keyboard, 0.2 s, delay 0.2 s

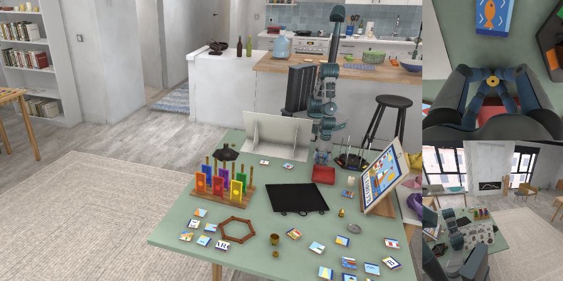R 653 983 1642, 0 100 0, 40 0 -92, 20, tips 0 -18 157, 19 0 157, 0 20 157, -19 0 157. Base. Camera 1801, 0 45 89, 100 0 0

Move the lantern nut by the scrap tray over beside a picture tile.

> a1 r14 x16
